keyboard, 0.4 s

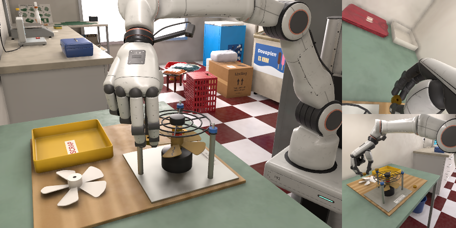R -47 283 585, 2 100 0, -4 0 -100, 16, tips 21 48 176, 34 85 177, 8 86 177, -15 61 79, -31 60 72. Base. Camera 1272, 0 37 93, 100 0 0

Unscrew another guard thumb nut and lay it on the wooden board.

> a38 f51 s18 e11 x14 thumb 0 1 -1
